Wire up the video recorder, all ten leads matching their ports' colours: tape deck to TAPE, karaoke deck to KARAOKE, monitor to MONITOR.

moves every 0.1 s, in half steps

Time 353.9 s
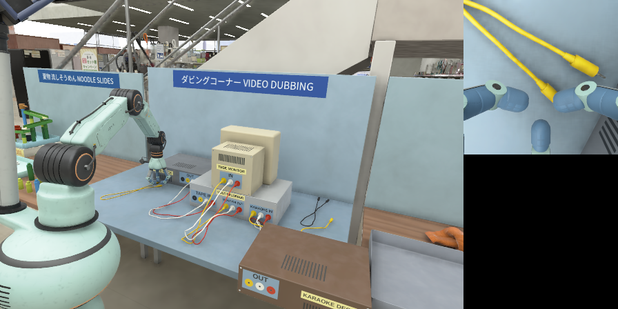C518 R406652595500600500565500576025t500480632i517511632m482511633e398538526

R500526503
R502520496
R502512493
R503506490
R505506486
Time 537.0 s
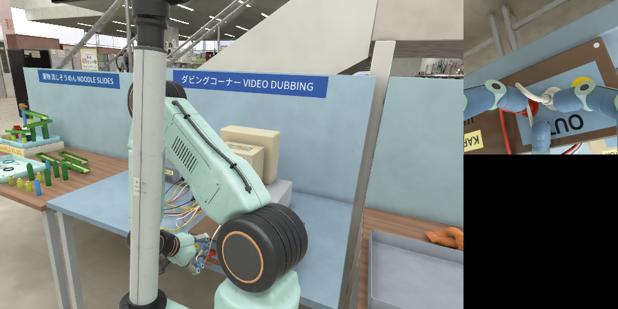C518 R479647441548559565477438575025t500479633i517510633m482511633e459522406

R502520516t500503500i498499500m502499500
R504510509t500504498i494496496m506497497
Rt500499501i500500501m500500501
Rt500499501i502501501
Rm498501502
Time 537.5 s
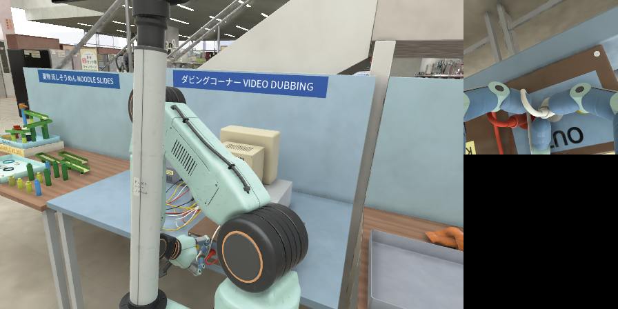C518 R480648443547559566476437574019t500482632i515509632m485509632e458526408

Rt500500501i500500501m500500501
R498500501t500501500i497498499m502498499
R496500501t500504498i493496496m507496496
R496500498t500508495i489493492m511493492
R497500500t500511493i486492489m516491488
Rt500509495i488493491m516492488
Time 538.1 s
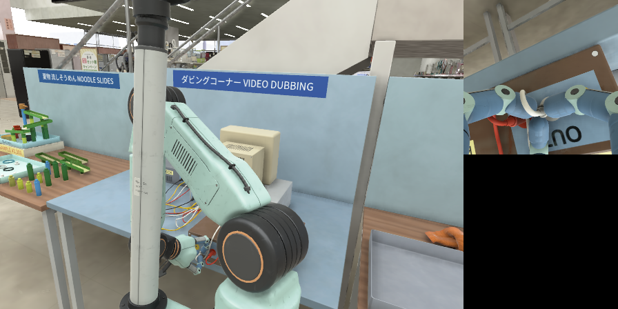C518 R479648443547559566476437574010t500488629i511505630m486506632e458525408

Ri487493491m517493489
Rt500507496
Rt500507496
Rt500508496i486492490
Rt500510493i483490486m521493485
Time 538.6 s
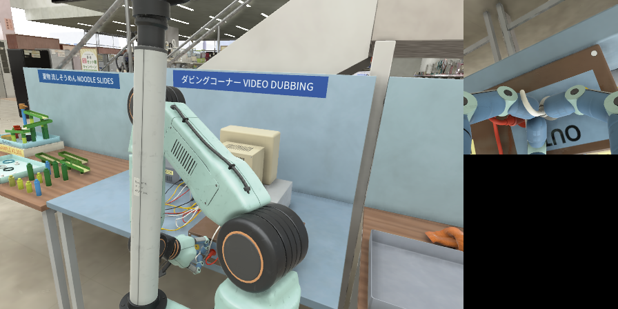C518 R479648443547559566476437574009t500489630i510506631m486504631e458525408

R501502502t500511493i482489485m522492484
R503502508
R508500514t500511492i481489484
R511500519t500511493m520496486
R514498522m517498488
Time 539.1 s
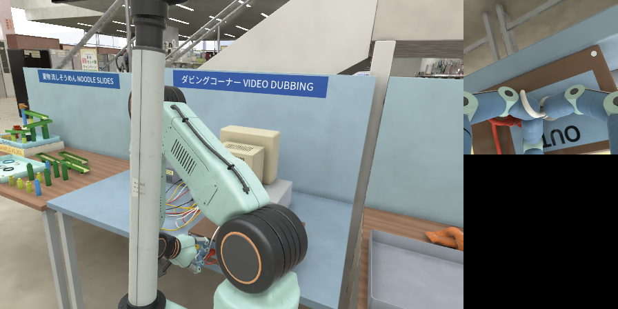C518 R479648444547559566475437574005t500490629i510506630m491497628e459525409

R515498524m517498489
R514500519500502500500
Ri480490485
hold
hold
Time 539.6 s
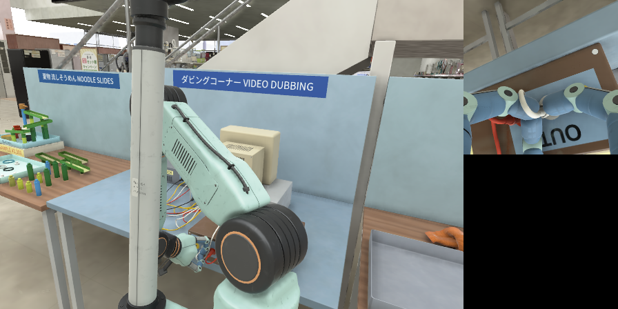C518 R480648445547559566475437574006t500489629i511504631m491496628e460525409

hold
hold
hold
R516500518
R518500521
hold
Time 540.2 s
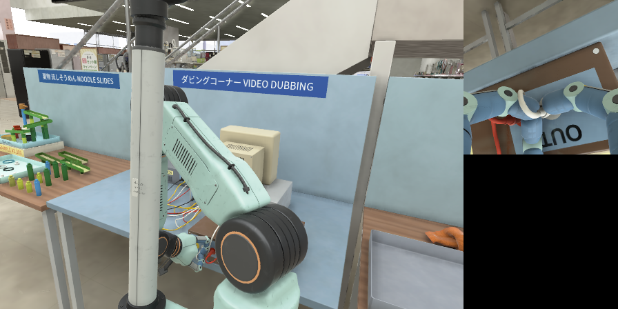C518 R480648445547559566475437574005t500490628i512502631m491496628e460525410

hold
hold
R520500525
R526498533
R524498530
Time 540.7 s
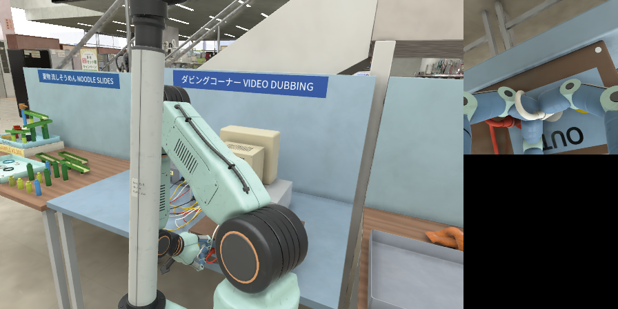C518 R481648447547559566475437574006t500490628i513499629m491496628e462525411

R520498525
hold
R517500523
R515498524i479496487
R514496522
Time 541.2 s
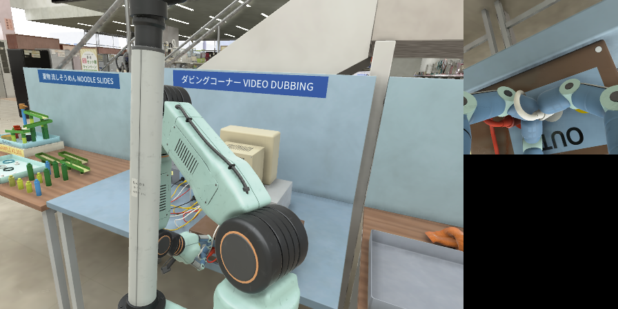C518 R482648447547559566475437574006t500489628i513499629m491496628e462525412

R510498510
R504498499i480495487m516498489
R505498496t500507497i485497492m511501493
R502498496t500497501i496504499m499506500
R502498496t500490504i505508503m491511504
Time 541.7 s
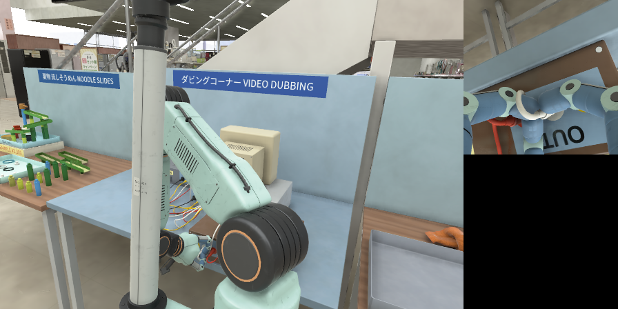C518 R481648446547559566476437574005t500490629i513501630m491497629e460525410

R501498494t500489504i506509503m489512504
R500492493t500490503i507508503m490513504
R501486492498502501500t500492502i503507502m493510503
R505472489492508506500i500503500
R505458486485516513500t500498501i499500500m498503501
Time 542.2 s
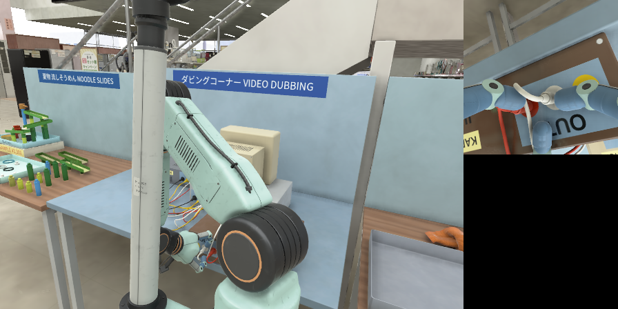C518 R482645444548561563479439576031t500476633i519511633m480514634e463520408

R503448483479528525500t500502499m501498499
R497446482476538538500t500504499m503496499
R493452488477538544500
R494464492481532541500
R496480495489518525500
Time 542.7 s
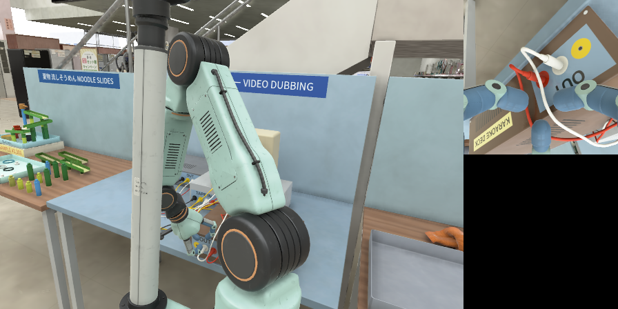C518 R481633439538586535520455587025t500479633i518510633m482511633e484499399

R497492500496506508500
R498500501
hold
hold
hold
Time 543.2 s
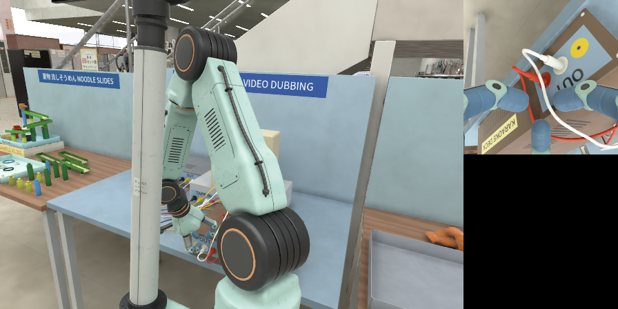C518 R480632438535588533524457587025t500480633i518510633m482511633e486498398

hold
R502500499
hold
hold
hold
R498486501498506501500
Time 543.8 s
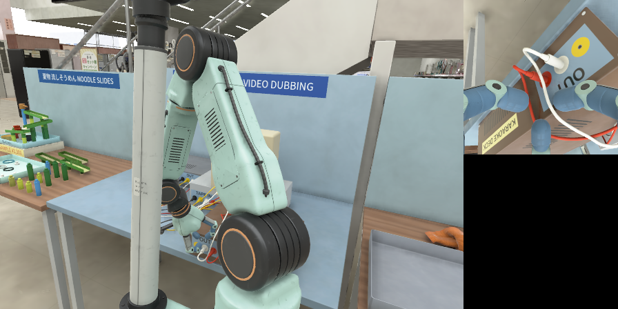C518 R481632438536587533524457587025t500480633i518510633m482511633e486498398

R496474501497514502500
R497474502494532505500
R495478504490552507500
R490482507487562509500
R487486509487562509500
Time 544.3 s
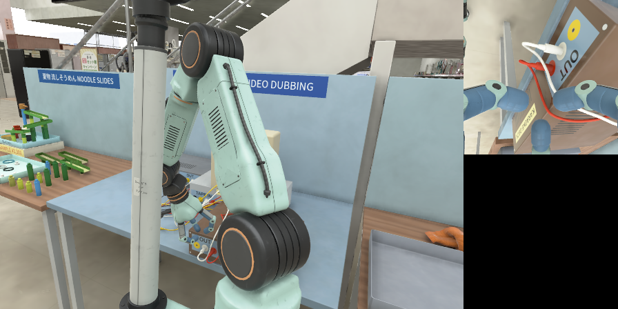C518 R479626438539591513555465576025t500480633i518510633m482510633e489496398

R485494511487562509500
R485502511487560509500
R487504509489550508500
R491504509492536506500
R495502504497518502500
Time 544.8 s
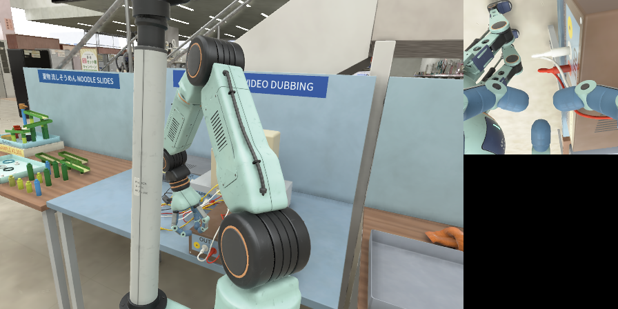C518 R476626440531594486587478543025t500480633i518510633m482510633e491501405

R498502501498506501500
R500500500
hold
R501496502
R509476509
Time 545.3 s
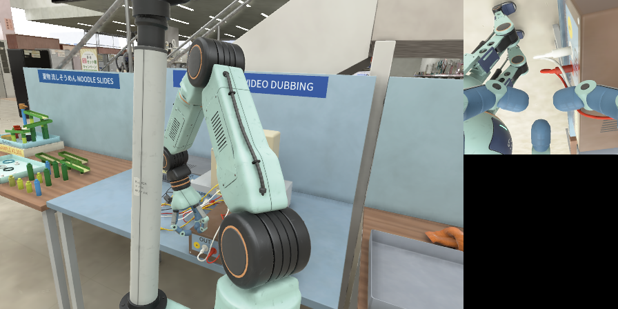C518 R476626440530594484589478541025t500480633i518510633m482510633e491501406

R520454517500498500500
R541440529498484501500
R561438540497470502500
R575454545494458505500
R585474545494448505500
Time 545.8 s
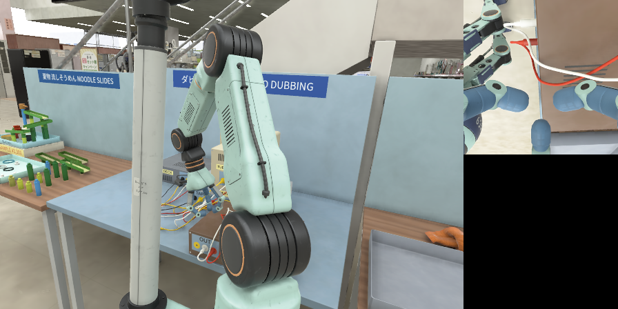C518 R488612449531594488579482559025t500480633i518510633m482510633e501495401

R585490542494444505500
R583496539491444504500
R578498535491442504500
R573498536492442506500
R572500534492442506500
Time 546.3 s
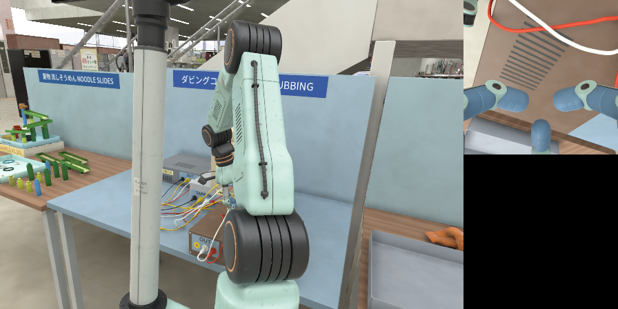C518 R510610460529596497538491592025t500480633i518510633m482510633e510493400

R571500532494442505500
R570498531494442505500
R567498530492444506500
R564498530492446506500
R561498530494446505500
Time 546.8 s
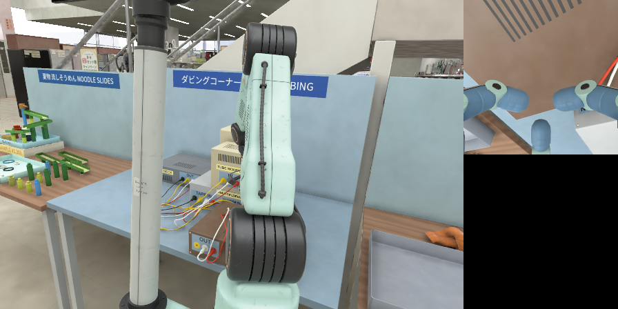C518 R529610469523597504487499599025t500480633i518510633m482510633e519494401

R561500530494446505500
R560500528494448505500
R560502528494448505500
R560502531494448505500
R561506532494448505500
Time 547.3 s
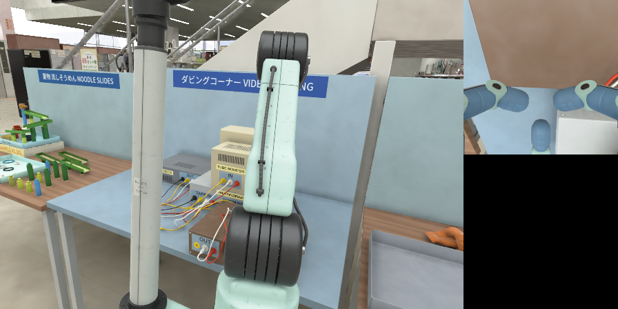C518 R545610477515599507441503581025t500480633i518510633m482510633e527497404

R560510535494448505500
R559518541492446506500
R559524544492446506500
R560532548494444505500
R555538551494444505500
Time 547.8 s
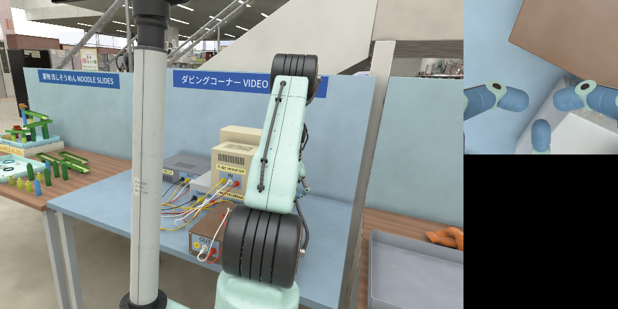C518 R561616489507600505409504542025t500480633i518510633m482510633e537508415

R552550554494444505500
R549564553494446505500
R540578545494452505500
R529586533496462505500
R515582517500478503500
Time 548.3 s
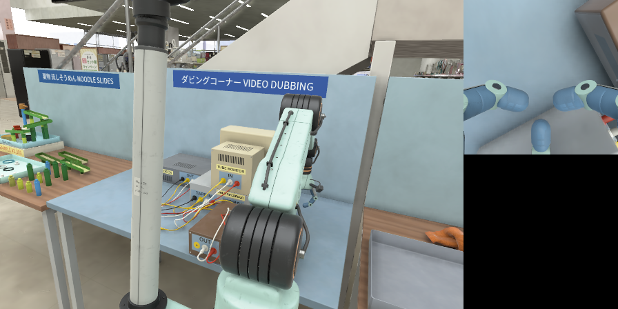C518 R573634501500600500400500497025t500480633i518510633m482510633e546532429

R505570504
R499556496
R498546497502500499500
R498536497
R499524498
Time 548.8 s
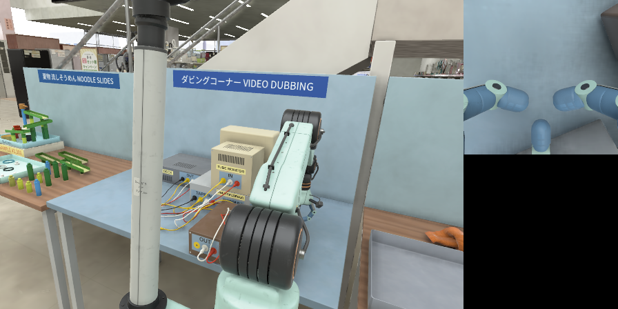C518 R573649501500600501400500494025t500480633i518510633m482510633e548540432

R499512498
R500504500
R500500500
hold
R499500498
R493500488
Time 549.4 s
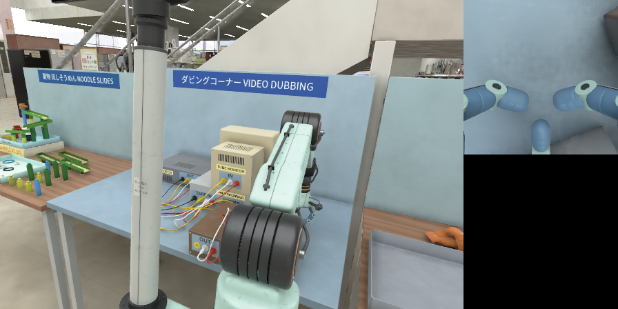C518 R573650501500600501400500494025t500480633i518510633m482510633e548541433

R487500475
R481498464
R479498461
R474502457
R469504451i506506502
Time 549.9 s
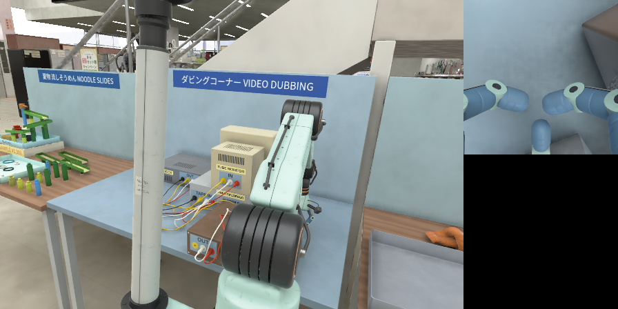C518 R569650493499600500400499493019t500480633i512503630m482510633e547533430

R465504449i508509503
R466502453i510510503
R474502467i511512503
R484500485i511513503
R496486505i511513503
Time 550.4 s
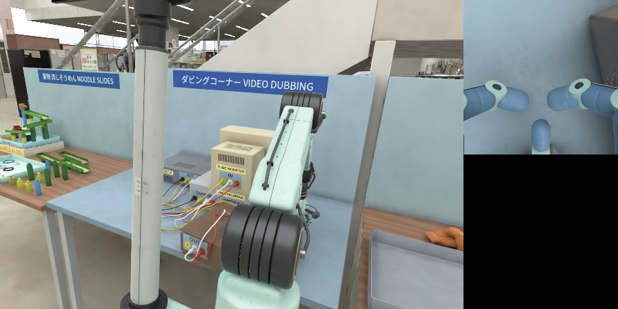C518 R565650486498600500400498492023t500480633i517505631m482510633e545527427

R503472518i509513503
R505476516i506510501
Ri498500500
Ri494494499
Ri494493499
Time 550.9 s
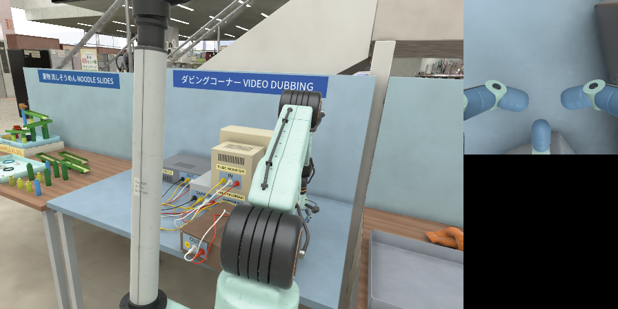C518 R565646488500600501400500494028t500480633i521514633m482510633e544527427

R500496500i496495499
R500474500
R500446500
R498412501
R494388499
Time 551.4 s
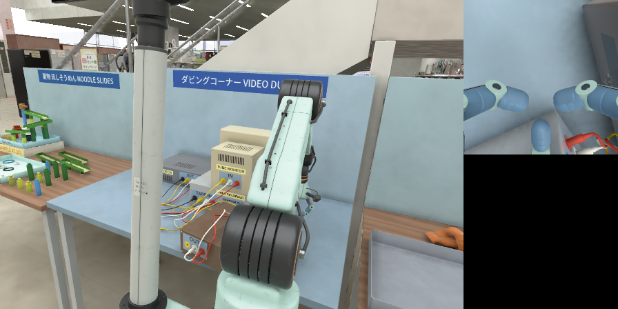C518 R565632489500600501400500494025t500480633i518510633m482510633e543520423

R475382496
R451396491498498501500
R421422486497496500500
R396450480
R382474477500498500500
